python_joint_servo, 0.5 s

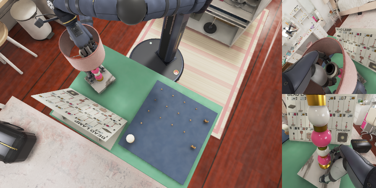R joints 55 22 -96 73 39 -16 77, 550 41 42, -14 57 -81, 97 23 0, 58, tips 16 -3 124, 15 98 125, 6 43 75, -10 41 66, -22 39 59. L joints 112 0 -118 72 104 -106 153, 548 56 353, 0 1 -100, 2 -100 -1, 57, tips 15 -11 124, 24 -83 125, 6 -83 126, -10 -40 66, -21 -40 59. Torso joints 743. Base. Camera 602 554 1081, -18 -24 -95, -80 60 0
right.servo_j([0.958, 0.391, -1.670, 1.282, 0.686, -0.280, 1.348])
right.gripper.move(0.058)
right.move_thumb(0.016, -0.003, 0.124)
right.move_index(0.015, 0.098, 0.125)
right.move_middle(0.006, 0.043, 0.075)
right.move_ring(-0.010, 0.041, 0.066)
right.move_little(-0.022, 0.039, 0.059)
left.servo_j([1.952, -0.009, -2.067, 1.253, 1.821, -1.843, 2.674])
left.gripper.move(0.057)
left.move_thumb(0.015, -0.011, 0.124)
left.move_index(0.024, -0.083, 0.125)
left.move_middle(0.006, -0.083, 0.126)
left.move_ring(-0.010, -0.040, 0.066)
left.move_little(-0.021, -0.040, 0.059)
torso.move(0.743)
base.move(0.000, 0.000, 0.000)

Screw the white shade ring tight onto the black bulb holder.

right.servo_j([0.935, 0.382, -1.665, 1.254, 0.663, -0.269, 1.343])
right.gripper.move(0.043)
right.move_thumb(0.004, 0.003, 0.124)
right.move_index(0.014, 0.094, 0.126)
right.move_little(-0.021, 0.039, 0.059)
left.servo_j([1.950, -0.006, -2.068, 1.248, 1.815, -1.837, 2.652])
left.gripper.move(0.036)
left.move_thumb(0.015, -0.016, 0.124)
left.move_index(0.024, -0.078, 0.125)
left.move_middle(0.006, -0.078, 0.126)
